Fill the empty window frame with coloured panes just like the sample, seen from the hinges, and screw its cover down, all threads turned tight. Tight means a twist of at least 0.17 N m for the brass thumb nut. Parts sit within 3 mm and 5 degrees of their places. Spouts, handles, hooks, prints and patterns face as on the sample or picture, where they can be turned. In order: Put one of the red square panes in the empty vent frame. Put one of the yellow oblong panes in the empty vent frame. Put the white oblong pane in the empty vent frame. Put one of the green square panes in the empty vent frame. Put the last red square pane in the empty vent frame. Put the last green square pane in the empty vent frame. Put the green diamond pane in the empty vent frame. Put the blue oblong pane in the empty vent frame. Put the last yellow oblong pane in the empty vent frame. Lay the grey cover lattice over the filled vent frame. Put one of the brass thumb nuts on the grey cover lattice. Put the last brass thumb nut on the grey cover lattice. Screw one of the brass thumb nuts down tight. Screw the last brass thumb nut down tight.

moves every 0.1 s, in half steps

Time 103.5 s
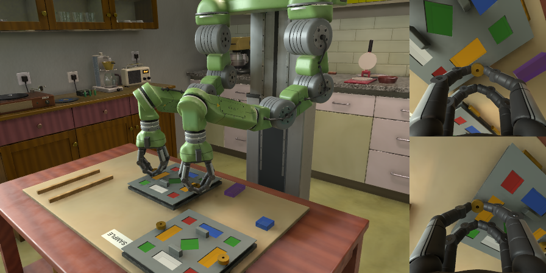C518 R448610501500600500598500479016t519484646i518516646m482505642r482496642e491559565 L487611468500600500600500509015t519515645i518483646m482495641r482504641e553564507

R490498507500590500500 L487496504500590500500
R496498507500566500500 L494496505500566500500
R500496506500536500500 L498496504500536500500
L501496504
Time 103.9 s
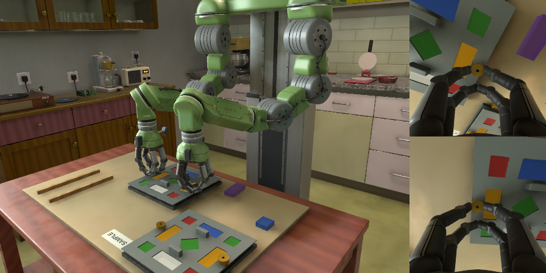C518 R447610502500600500581500441016t519484646i518516646m482505642r482496642e490556565 L485611468500600500595500469015t519515645i518484646m482495641r482504641e551565506

R504498502e496526496 Le496518498
Le497518497
hold
L503496503500500500500
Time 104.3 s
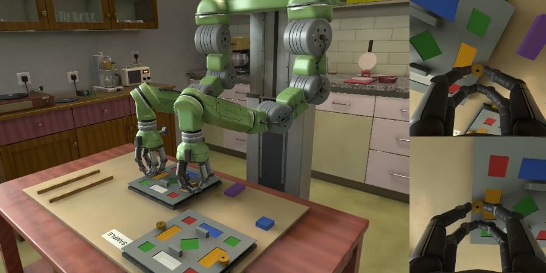C518 R447610501500600500581500441016t519484646i518516646m482505642r482496642e490559565 L485610468500600499595500468015t519515645i518484646m482495641r482504641e550567506

hold
hold
R501496504500524500500 L500496506500520500500
R498496507499552501500 L498496507500544500500
R495498513499582501500 L495496510500570500500
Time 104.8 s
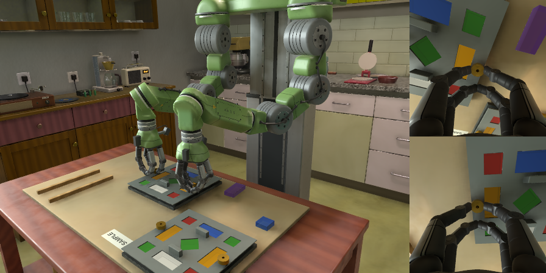C518 R446610502500600500569500427016t519484646i518516646m482505642r482496642e490558565 L484610469500600499589500454015t519515645i518483646m482495641r482504641e550568506

R495498515500604500500 L493496513500590500500
R498498518500616500500e501492507 L492498515501602499500e493502498
R502498520499618499500 L497498517501600499500
R505498520499620499500 L500496514500582500500
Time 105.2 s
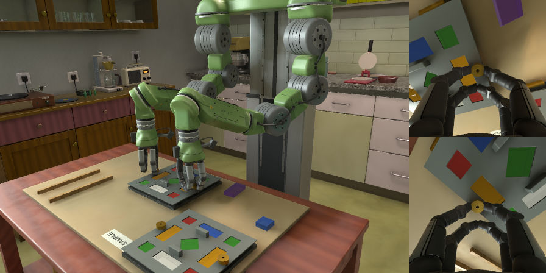C518 R445610506500600500495500400016t519484646i518516646m482505642r482496642e491556568 L482611471500600500538500408015t519515645i518484646m482495641r482504641e548569506

R509498519500616500500 L502496511500558500500
R511498514500596500500 L504496507500532500500
R511498509500568500500
R507496504500538500500
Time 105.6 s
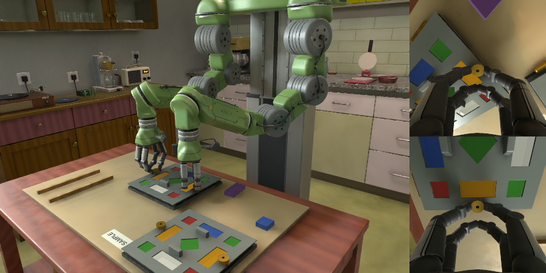C518 R446610509500600500431500428016t519484646i518516646m482505642r482496642e492552571 L482610473499600500511500401016t519515645i518484646m482495641r482504641e548570506

hold
hold
hold
R506498503500522500500e500512500 L504498504499520499500e499496499
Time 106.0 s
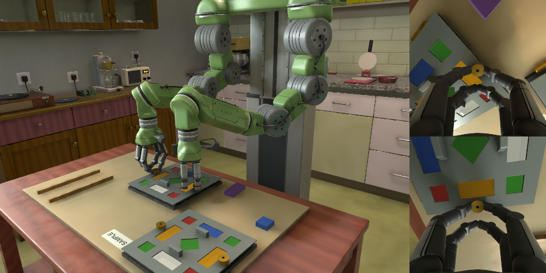C518 R446610509500600500427500432016t519484646i518516646m482505642r482496642e493552571 L482610472499600500511500401016t519515645i518484646m482495641r482504641e548570506

R510498505500548500500e501520501 L504498510499548499500e499494501
R514496506500576500500 L507496513500576500500t499470483i501545469
R517496506500598500500 L509498516500596500500
R520498503500608500500e504496504 L512498516499606499500e507500507
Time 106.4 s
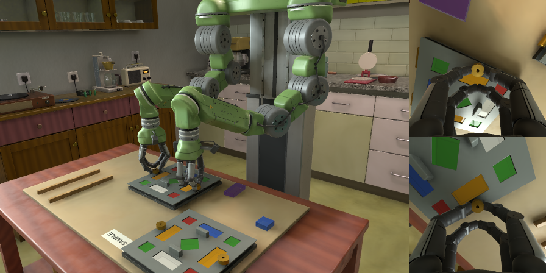C518 R448610510500600500403500477016t519484646i518516646m482505642r482496642e494553572 L482611475499600500460500408016t518516645i518484646m482495641r482504641e549571507

R518498499499608501500e501502501 L514498515499608499500e511492509
R519498496499610501500e503504500 L517498512499610499500e513494507
R519496493500608500500e503506500 L520498509500610500500e514500506
R514496492500588500500e500506497 L521498505500610500500e514502506
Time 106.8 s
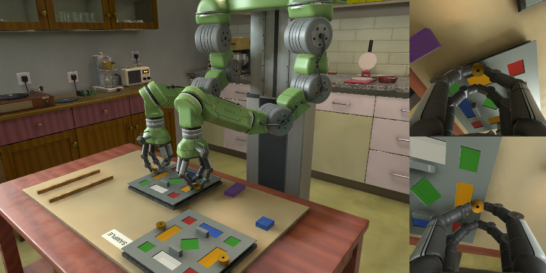C518 R452610509500600500416500554016t519484646i518516646m482505642r482496642e495554573 L485611477500600500406500466016t518516645i518484646m482495641r482504641e552570509

R507498493500562500500 L521498502499604499500
R504498496499534501500 L517498501499586499500
R501496499499512501500 L513498499500562500500
L509496497500534500500
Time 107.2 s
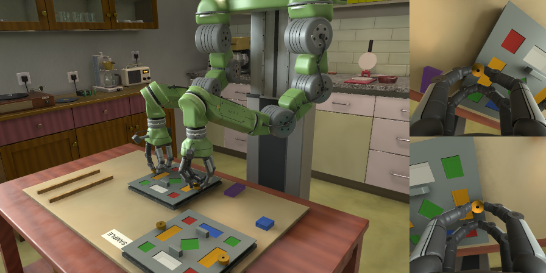C518 R453610508500600500435500576016t519484646i518516646m482505642r482496642e495554573 L488611478500600500404500528015t518516645i518484646m482495641r482504641e554572510

hold
hold
R501498501500494500500t500526486i500463478m500474483r500526483 L501498501500494500500t500476488i500536480m500524486r500476486
R500498503500486500500t500509496i500486495m500490495r500510495e499508499 L500498500500486500500t500491497i500513495m500509496r500491496
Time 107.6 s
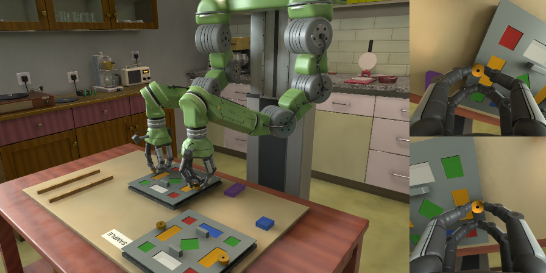C518 R453610508500600500434500575016t519484646i518516646m482505642r482496642e495554573 L488611478500600500405500533016t518516645i518484646m482495641r482504641e554572509

R497496503500468500500t500499500i500500501m500500501r500500501 L499498501500468500500t500501500i500500501m500500499r500501500
R494496505500446500500t500499500i500501500m500501500r500499500 L494496503499446501500t500501500i500499500m500499500
R490494507500418500500t500499500i500501500m500501500r500499500 L490496501500418500500t500501499i500499499m500499499r500501499
R487496507500394500500t500498500i500501499m500501499r500499499 L484496498500394500500t500501499i500498499m500499499r500501499
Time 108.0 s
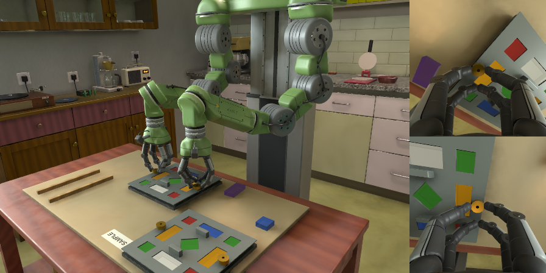C518 R452610509500600500411500545021t519482647i518519648m482507643r482493643e495556573 L486610478500600500400500494022t518519646i518482647m482492642r482507642e553570509

R486498505500382500500t500495500i500504499m500507500r500493500e492524494 L485496495500384500500t500504500i500495500m500493501r500507501
R484498501500380500500t500493500i500505499m500512502r500487502e490526490 L486496491499382501500t501505500i500495500m500489503r500512503
R483498497500382500500t500496500m500512503r500487503e488522487 L489498488499382501500t501503501m500488504r500512504
R485498492501380501500t500499500i500502500m500509503r500490503e488520484 L490498487500382500500m500491503r500510503
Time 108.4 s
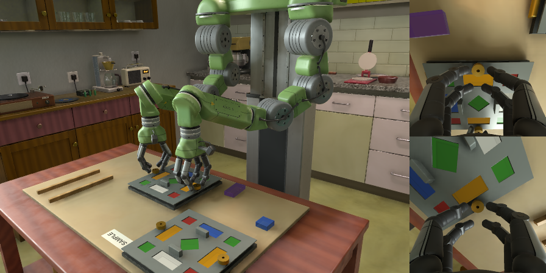C518 R448609509500600500408500460032t519475647i518524647m482517645r482483645e492561571 L483610476500600499440500420031t518524646i518477646m482483644r482517644e551565508

R488500490501380501500t500501500m500506502 L496498484501384501500m500494502r500506502
R490500487500382500500r500497501 L499498482500384503500
R495498486500382500500 L503500483500384500500m500498501r500502501
R498498483500380500500 L508498485500382500500
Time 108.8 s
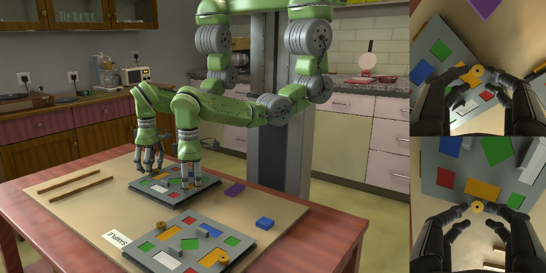C518 R445610506500600500473500404032t519476647i518524647m482523647r482477647e490564567 L482610472500600500522500403031t519524647i518476646m482477646r482523646e550560507

R502498482500380500500r500499500 L512498486500382500500
R506498483500380500500 L513498488500382500500
R510498485500382500500e496506490 L514498492500384500500e508488500
R513498488500380500500 L519498493500382500500e513490502
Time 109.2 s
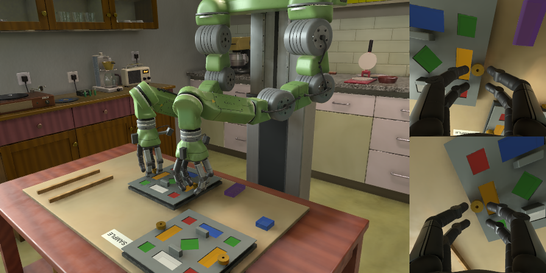C518 R446610503500600500558500418032t519476647i518524647m482523647r482477647e489567564 L484610469500600500589500454031t519524647i518476646m482477646r482523646e551556507

R516498491500380500500 L520498498499382501500
R519500493500380500500 L520500501500382500500
R519498496499380501500e508502503 L518498505500382500500e514496506
R518498502500382500500e510494507 L517498509500384500500e513508507
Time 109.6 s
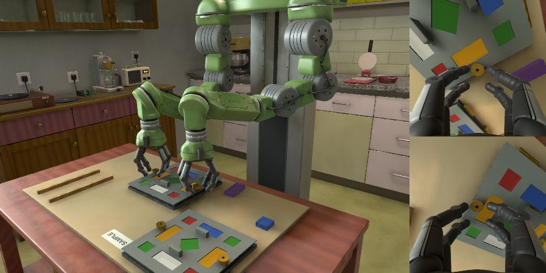C518 R449609501500600500600500493032t519476647i518524647m482523647r482476647e489569563 L488610469500600500592500539031t519524647i518476646m482477646r482523646e555554508

R520498506500382500500e511496509 L515498513500382500500e514512509
R518500508500382500500e510502510 L514500515500382500500e513510507
R515500510500380500500e508502512 L508500517499382501500e511506509
R512500516500380500500e510502513 L505500520500384500500e508506509
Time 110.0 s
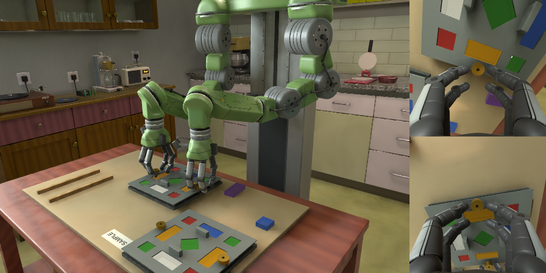C518 R453609502500600500569500573032t519476647i518524647m482523647r482476647e491568565 L491610472500600499529501596031t519524647i518476646m482477646r482523646e558556510

R509502519500380500500e509502516 L502500520501384501500e505506506
R505502517500386500500t500502500i500498500m500499500r500502500e504498507 L499502517501386501500t500498500i500502500m500501500r500499500e503506506
R502502514500406500500t500505499i500494499m500494499r500506499 L497502514500406500500t500496499i500505499m500506499r500494499e500498503
R501502513500430500500t500501500i500498500m500499500r500501500 L495502510500432500500t500499500i500501500m500501500r500499500
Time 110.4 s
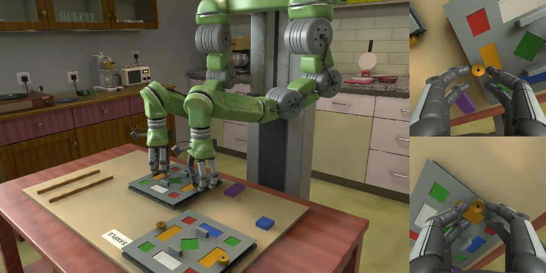C518 R454610505500600500494500600028t519478647i518522646m482522647r482478647e493569568 L490610475500600500452500588028t519522646i518478646m482478646r482522646e558557511

R500500508500462500500 L497500506500464500500
R500498503t500499500 Li500499501
Rr500499500 L501498501
L501498501500500500500
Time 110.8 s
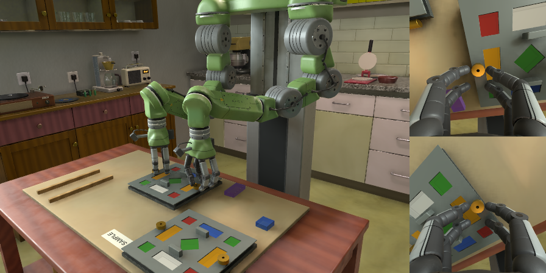C518 R454610506500600500478500597027t519478646i518521646m482522647r482478647e493570569 L490610476500600500438500579028t519522647i518478647m482478646r482522646e558556511

hold
hold
hold
R503498497499522501500t500505500i500495500m500494500r500505500 L504500499500522500500t500495500i500506500m500505500r500495500
R503498494499546501500t500510500i500490500m500490500r500511500 L507498496499548501500t500489500i500511500m500510500r500490500
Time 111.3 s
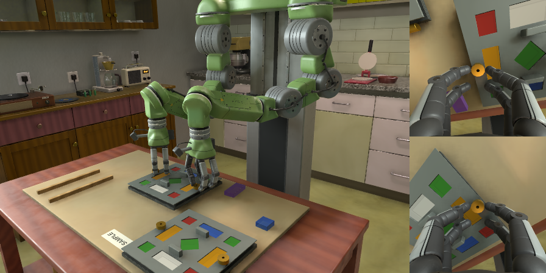C518 R454610506500600499489500599022t519481646i518519647m482519647r482480647e493570569 L490610476500600500448500585022t519519647i518481647m482480646r482520646e558556511

R502498490500572500500t500507497i500488496m500488496r500512496e497494491 L507498490499576501500t500492497i500512496m500511496r500489496e503504500
R500498486500590500500t500518492i500473487m500474487r500526487 L506498486500596500500t500482491i500527486m500526487r500474487
R498500486500600500500t500529483i500459473m500464475r500536475 L503500483500604500500t500471483i500542472m500536476r500464476
R493498487500602500500t500531482i500457471m500468477r500531478 L499498484500606500500t500469482i500544470m500532478r500468478
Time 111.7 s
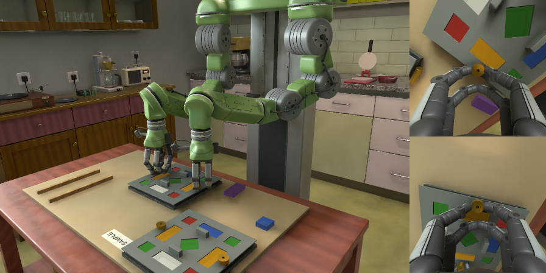C518 R454610503500600500552500585016t519484645i518516646m482505641r482495641e492568567 L491611472500600500514500599016t519516646i518484646m482495641r482505641e558558510

R492496488499602501500t500532481i500456470m500469478r500531479 L498496486499608499500t500468481i500544470m500531479r500469479
R490496493499598501500t500532482 L493496487500608500500
R490496495500582500500 L490496490500608500500
R493496498500560500500 L490496493499604501500t499469482
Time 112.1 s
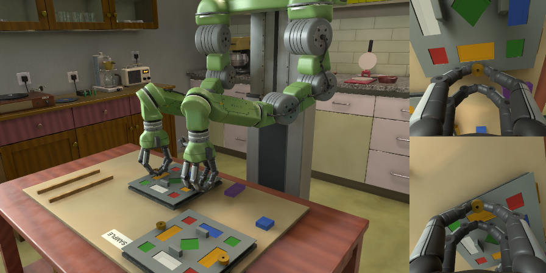C518 R451610501500600500593500536016t519484645i518516646m482505641r482495641e491563565 L489611469500600500581500559016t519515645i518484646m482495641r482505641e555560508

R499496501499532501500 L490496495499586501500
R501496501 L493496498500562500500
L499496501500534500500
hold
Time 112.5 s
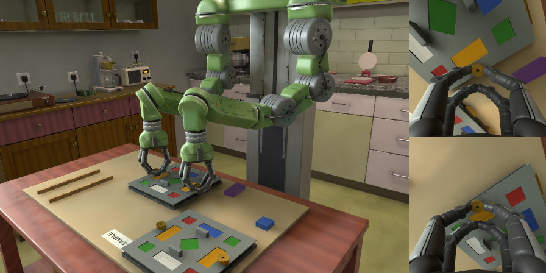C518 R451610501500600500596501527016t519484645i518516646m482505641r482495641e491563566 L487611469500600500597500524016t518515645i518484646m482495641r482505641e553562507

L503496503
hold
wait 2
R499496501500522500500 L500496503500520500500
R496496501500548500500 L496496501500546500500
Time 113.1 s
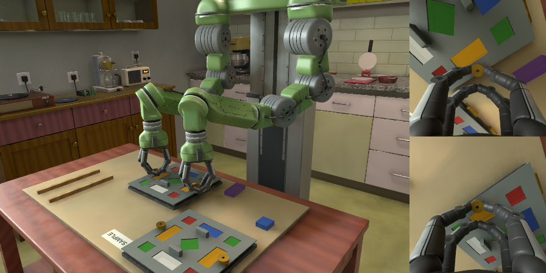C518 R451610501500600500598500522016t519484645i518516646m482505641r482495641e491563565 L487611469500600499598500518016t518515645i518484646m482495641r482505641e553562507

R491496503500576500500 L491496503500574500500
R487496504500598500500 L489496505500594500500
R487496507500608500500 L488496508500602500500
R488496511500608500500 L488496511500604500500
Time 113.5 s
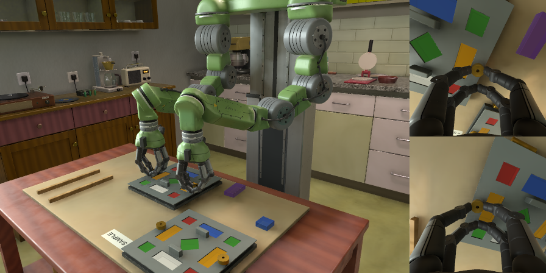C518 R448610501500600500590500457016t518484645i518516646m482505641r482495641e490559565 L484611469500600499590500457016t518515645i518484646m482495641r482505641e551564506

R491496514500608500500 L491496514500606500500
R494496514500606500500 L492496515500602500500
R497496514500586500500e499486501 L497496514499584499500e490516498
R500496511500562500500 L500496511500560500500
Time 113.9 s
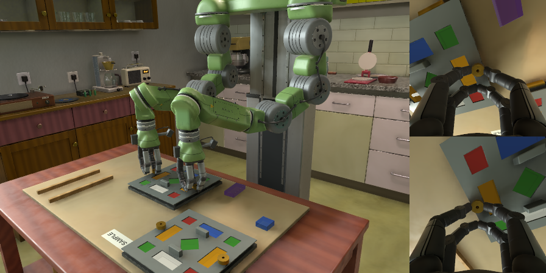C518 R445610504500600500538500408016t518484645i518516646m482505641r482495641e490555567 L482611471500600499540500408016t518516645i518484646m482495641r482505641e549567506

R503496506500534500500 L501496507501532499500
L504496504
R504496502 L506496503500502500500
hold
